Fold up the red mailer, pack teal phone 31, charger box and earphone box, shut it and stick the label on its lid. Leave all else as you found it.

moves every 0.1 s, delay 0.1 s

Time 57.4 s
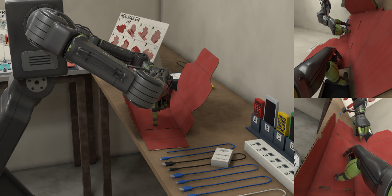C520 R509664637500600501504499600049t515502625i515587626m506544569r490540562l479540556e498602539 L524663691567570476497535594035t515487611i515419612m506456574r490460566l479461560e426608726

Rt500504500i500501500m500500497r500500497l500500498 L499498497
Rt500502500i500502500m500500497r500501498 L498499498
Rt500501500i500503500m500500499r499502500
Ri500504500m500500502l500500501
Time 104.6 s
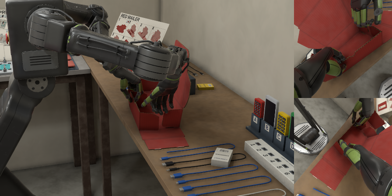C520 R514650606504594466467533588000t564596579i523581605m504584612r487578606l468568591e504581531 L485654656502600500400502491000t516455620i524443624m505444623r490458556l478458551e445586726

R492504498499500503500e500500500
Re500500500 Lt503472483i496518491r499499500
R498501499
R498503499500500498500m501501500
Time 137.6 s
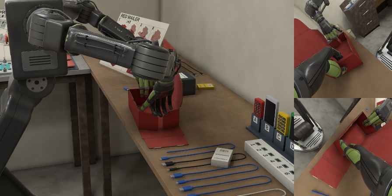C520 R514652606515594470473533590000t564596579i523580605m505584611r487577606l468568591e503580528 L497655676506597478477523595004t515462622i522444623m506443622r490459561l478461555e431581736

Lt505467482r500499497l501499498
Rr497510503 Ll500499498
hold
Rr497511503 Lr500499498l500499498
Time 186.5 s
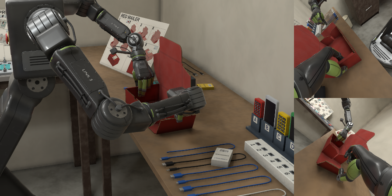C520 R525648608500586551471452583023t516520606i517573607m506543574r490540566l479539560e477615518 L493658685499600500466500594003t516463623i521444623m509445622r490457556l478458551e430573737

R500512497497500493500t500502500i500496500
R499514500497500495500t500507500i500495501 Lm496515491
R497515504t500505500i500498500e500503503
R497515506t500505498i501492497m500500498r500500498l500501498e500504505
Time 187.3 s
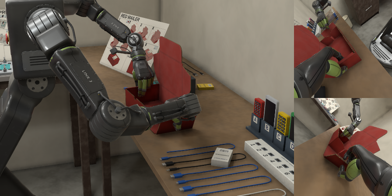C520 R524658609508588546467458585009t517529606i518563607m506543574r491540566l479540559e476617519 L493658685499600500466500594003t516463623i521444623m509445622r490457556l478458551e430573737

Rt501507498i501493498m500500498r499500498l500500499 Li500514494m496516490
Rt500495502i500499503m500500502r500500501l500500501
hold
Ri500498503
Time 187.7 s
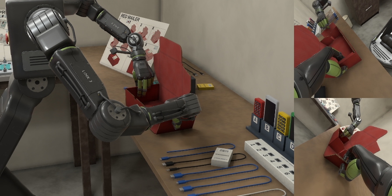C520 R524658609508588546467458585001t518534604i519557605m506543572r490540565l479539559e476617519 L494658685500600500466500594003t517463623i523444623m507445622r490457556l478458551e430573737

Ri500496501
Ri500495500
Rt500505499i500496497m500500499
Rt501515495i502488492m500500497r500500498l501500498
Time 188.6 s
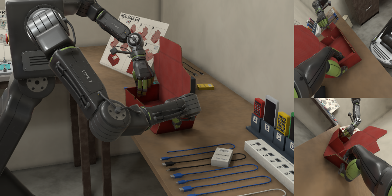C520 R524658609508588546467458585000t518535605i520550607m506544573r490540566l479539559e476617519 L494658685500600500466500594003t517463623i524444623m507445622r490457556l478458551e430573737

Rm500500497r500500497l501500498
Rt503522486i505479483m500500497r500500497l501501498
Rm500500497l500501498
Rm500500497r500500497l500500498
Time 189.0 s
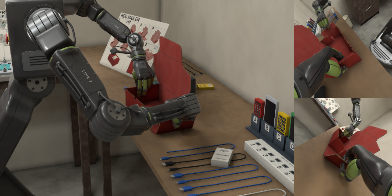C520 R524658609508588546467458585000t518536605i520550607m506544569r490540562l479540556e476617519 L494658685500600500466500594003t517463623i524444623m507445622r490457556l478458551e430573737

Ri505479482m500500497l500500498
Rm500500497r500501497l500501498
R499500501499500500500
R498494504493500497500i505479481m500501498l500501498
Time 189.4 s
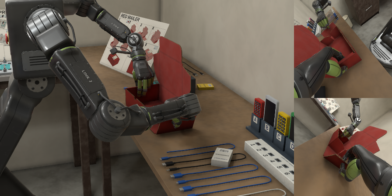C520 R524658609508588547467458585000t518536606i520550608m506544565r490540559l479540553e476617519 L494658685500600500466500594003t517463623i524444623m507445622r490457556l478458551e430573737

R496488508486500495500m500501498r499501499
R495483511483500493500
R494482511483500493500
R494483512483500493500r500501499
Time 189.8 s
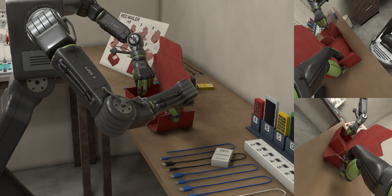C520 R523654612513594531465475590000t518536606i520550608m506545563r490541557l478541551e481612519 L494658685499600500466500594003t517463623i524444623m507445622r490457556l478458551e430573737

R494485514483500493500 Li497513494m498517489
R493486515483500493500
R493486514483500494500
R493488515483500494500
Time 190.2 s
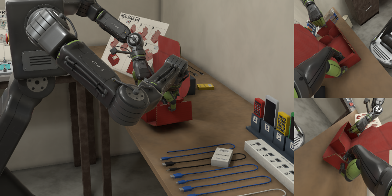C520 R521649616522597510464499593000t518536606i520550608m506545563r490542556l478541551e489607525 L493658685499600500466500594003t517463623i523445623m506445621r490457556l478458551e430573737

R492491517483499493500
R492492517483499493500
R491492518483500494500
R491493519483500494500
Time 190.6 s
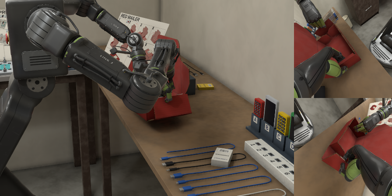C520 R519644622532594485465526590000t518536606i520550608m506545563r490542556l478541551e497604539 L493658685499600500466500594003t516463623i523445623m505446621r490457556l478458551e430573737

R491495520483499494500i505479479r500501500
R490497520483499494500
R490498521483500494500
R489500521483500494500
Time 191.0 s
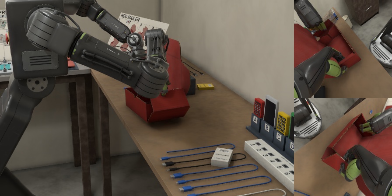C520 R516641629541583462469551580000t518536606i520550608m506545563r490543556l478541551e503600558 L493658685499600500466500594003t516463623i523445623m505446621r490457556l478458551e430573737

R490501520483499494500e501483548
R490504519483499494500e499479547
R491504517484499494500 Lt502464481i498512495m499516491
R494502510490500497500
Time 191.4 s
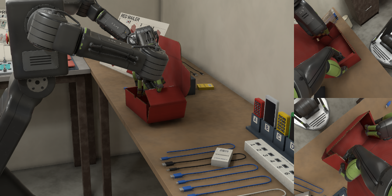C520 R513641638549564441476575562000t518536606i520550608m506545563r490543556l478541551e503593579 L493658685499600500466500594003t516463623i523445623m505445621r490457556l478458551e430573737

R498500501498500500500
R503498489508500503500 L498504498
R506496481515499506500
R508496477518500508500
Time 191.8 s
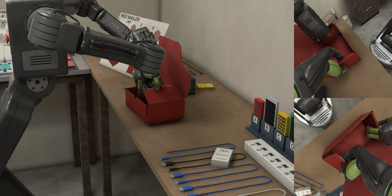C520 R512642639550560438478578558000t518536606i520550608m506545563r490543556l478541551e502592582 L494658685500600500466500594003t517463623i523444623m508445622r490457556l478458551e430573737

R508497477518500508500
R507499479517500507500
R507501480517500507500 Lt501465481m497517489
R507502480518500507500e490515453
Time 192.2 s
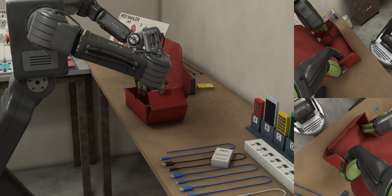C520 R515641631543579457470557576000t518536606i520550608m506545563r490543556l478541551e504596560 L494658684500600500466500594003t517463623i523444623m508445622r490457556l478458551e430573737

R507503480518500507500
R507504481517500507500
R506503483515500506500t502517490i504483484
R504501489509500503500t500506497i501493495
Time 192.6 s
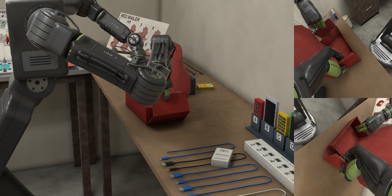C520 R518643624534592480465532588000t518536606i520550608m506545563r490543556l478541551e500601541 L493658684500600500466500594003t516463623i523444623m506445622r490457556l478458551e430573737

R502499496503500501500t500499500i500501500
R500499500t500497500i499503501
Rt500495501i499505501
Rt500496500
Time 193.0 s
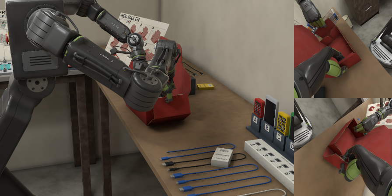C520 R519644621531594487464524590000t518535606i520550608m506545563r490543556l478541551e497602535 L493658684500600500466500594003t516463623i523444623m506445622r490457556l478458551e430573737

Rt500499500i499506500m500499502r500499502l500499501
Rt500504500m500499506l500499503
Rt500502500i499506499r500498506l500499503
Rm500500506r500499504l501499506
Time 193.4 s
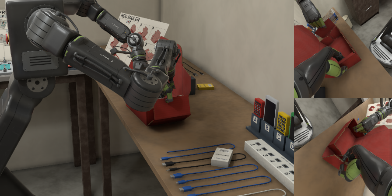C520 R519644621531594487464524590003t518532607i519557609m506544565r490542558l478541552e497602535 L494658684499600500466500594003t516463623i523444623m506445622r490457556l478458551e430573737

R499499499t500497500i500505499m500500502l500500504
Rm500500502r500500502l500500503
Rm500500504r500500502l500500502
Rr500500502
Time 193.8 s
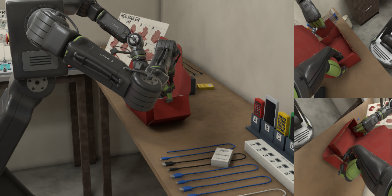C520 R519644621531594487464524590007t518531607i518563607m506544570r490541562l478540557e497602535 L494658684499600500466500594003t516463623i523444624m506445622r490457556l478458551e430573737

R500498500t500497499i499503500r500500502
R499493500r500500502
R499486501501500500500t499495500i499505500l501499501
R498476503502500501500r500499501
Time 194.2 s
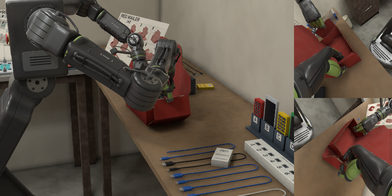C520 R519644621531594487464524590010t518529606i518565607m506544574r490541565l478540559e497601535 L494658684499600500466500594003t516463623i523444624m506445622r490457556l478458551e430573737

R497470504503500502500
R498479503t500499500
R499492501
hold
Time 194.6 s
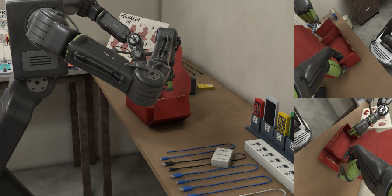C520 R519634623530595490464520591016t517525606i517569607m506544574r490540566l479539560e499598536 L494658684499600500466500594003t516463623i523444624m506445622r490457556l478458551e430573737

hold
hold
Rt501497504i500503506m499500504
Rt501488514i500515515m499505523
Rt500476517i501528516m499528544
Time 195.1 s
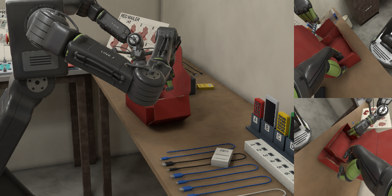C520 R518633623530595490464521591019t518523609i517572612m506543577r490540566l479539560e499598536 L494658684499600500466500594003t516463623i523444624m506445622r490457556l478458551e430573737

Rt498469512i503530509m498554544
Rt499476503i505517502m498553525
Rt498488499i506507499m503536506
Rt499495499m502515500
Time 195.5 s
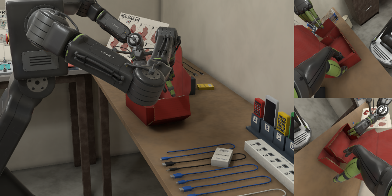C520 R518633623530595490464521591093t517491624i521603625m504597626r490540566l479539560e499598536 L494658684499600500466500594003t516463623i523444624m506445622r490457556l478458551e430573737

Ri502504499m502506500
hold
hold
R500501498507500503500 Li498512495m498518488
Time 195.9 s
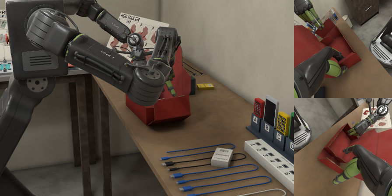C520 R518633623530595490464521591096t515488623i524605625m506606626r490540566l479539560e499598536 L494658684499600500466500594003t516463623i523444624m506445622r490457556l478458551e430573737

R501504496513500507500
R502506494516500508500
R502506494516500508500
R502506494516500509500
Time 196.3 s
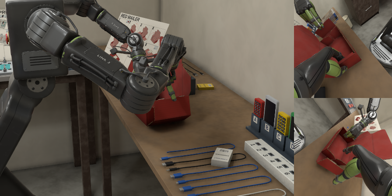C520 R519635622522597505463504593096t515488623i524606624m506606626r490540566l479539560e495602530 L494658684500600500466500594003t516463623i523444624m507445622r490457556l478458551e430573737

R501506495516500509500
R501506496516500508500
R502506495516500508500
R502506495515500508500
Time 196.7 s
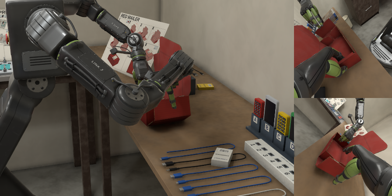C520 R519638621508595531464474590096t515488623i524606624m506606626r490540566l479539560e488607523 L494658684500600500466500594003t516463623i523444624m507445622r490457556l478458551e430573737

R501507495515500508500
R501508496516500508500
R501508496516500509500
R502507496516500509500
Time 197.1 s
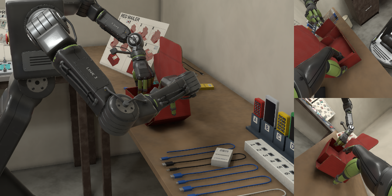C520 R520641619497585552469449580096t515488623i524606624m506606626r490540566l479539560e482614522 L494658684500600500466500594003t516463623i523444624m507445622r490457556l478458551e430573737

R502507496516500508500
R501508496515500508500
R501508497515500508500e492513512
R501507498516500508500
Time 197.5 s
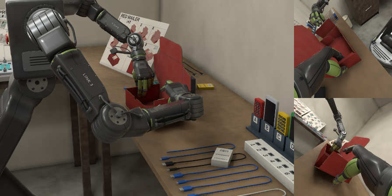C520 R520644618487569571477428566096t515488623i524606624m506606626r490540566l479539560e476621525 L494658684500600500466500594003t516463623i523444624m507445622r490457556l478458551e430573737

R501507498516500508500
R500507499515500508500
R500506501514500508500
R498502505509500505500
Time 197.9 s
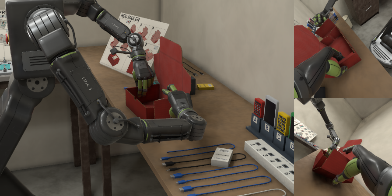C520 R520646618480549585487413547096t515488623i524606624m506606626r490540566l479539560e473627533 L494658684500600500466500594003t516463623i523444624m507445622r490457556l478458551e430573737

R496499510
R495495511
R494492511499499500500
R493487515497499499500
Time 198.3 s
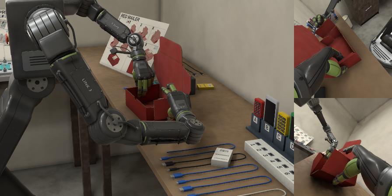C520 R519645622478544587489410542096t515488623i524606624m506606626r490540566l479539560e472629537 L494658684500600500466500594003t516463623i523444624m507445622r490457556l478458551e430573737

R492483519495500499500i500499500e502497495
R492487517495501499500t500509502i500495501m500495500r500500499l500500499e503497495
R494494513496500499500t500516504i500493502m500492501r500500497l500500498
R495498511497500499500t500508502i500498501m500496500l500500497
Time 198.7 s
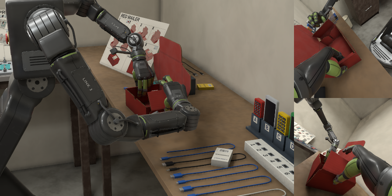C520 R516641629478550584488413548096t515491624i524602625m506604626r490540565l479539559e473628535 L494658684500600500466500594003t516463623i523444624m507445622r490457556l478458551e430573737

R495498510497500499500t500499500r500500501l500500501
Rt500495498
R499499501t500496499
hold
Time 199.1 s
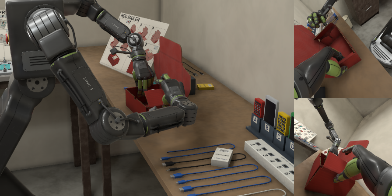C520 R515640632479553582487415551094t515492624i524601626m506601626r490540565l479539559e474628536 L494658684500600500466500594003t516463623i523444624m507445622r490457556l478458551e430573737

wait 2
Rt500502501 Li499511495m498519487
R499500501t500503501
R498500502
Rt501504501
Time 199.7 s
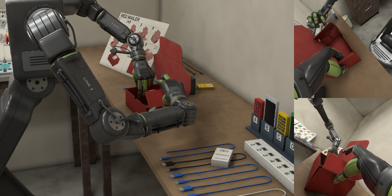C520 R515641632479553582487415551096t515490624i524601626m506601626r490540566l479539560e474628536 L494658684499600500466500594003t516463623i523444623m506445622r490457556l478458551e430573737

R499499501 Li498510496
hold
hold
R499501501500499500500t500501500i500498499m500497499
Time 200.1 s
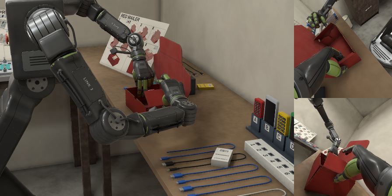C520 R515641633479553582487415551094t515492624i524601626m506601626r490540566l479539560e474628536 L493658684499600500466500594003t516463623i523444623m506445621r490457556l478458551e430573737

R498502502499498499500i500498500m500496500
R498502502499497499500i500497499m500496500
R498503502499497500500t500506501i500499500
R498503502499497500500t500509502i500498501m500497500r500500499l500501499
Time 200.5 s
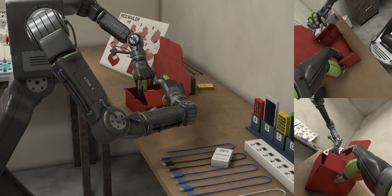C520 R515641633478554581485416552091t515492624i524599626m506598625r490540566l479539560e475628537 L493658684499600500466500594003t516462623i523444623m506445622r490457556l478458551e430573737

R498503503499496500500t500510502i500497501m500496500r500501498l500501498
R498503503
R497503503500497500500i500498500r500500498l500500498
R498503501r500500499
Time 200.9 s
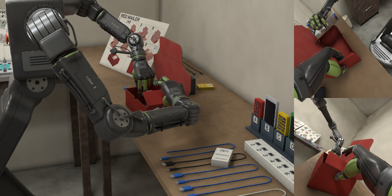C520 R514643634473555579483417552079t515500626i523595626m506593625r490541564l478540558e476627539 L493658684499600500466500594003t516462623i523444623m506445621r490457556l478458551e430573737

R498504501500498500500t501503500
R498505502501499500500
R498506502502499500500i500499500
R498507502502500501500
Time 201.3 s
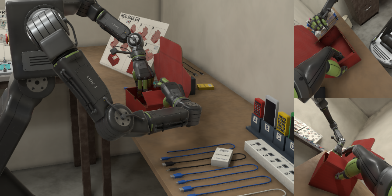C520 R513644634471555578481417552077t514502626i523595626m506593625r490541563l478540557e477627541 L493658684499600500466500594003t516463623i523444623m506445621r490457556l478458551e430573737

R498506502
R498507502
R498506502500500500500
R498504502
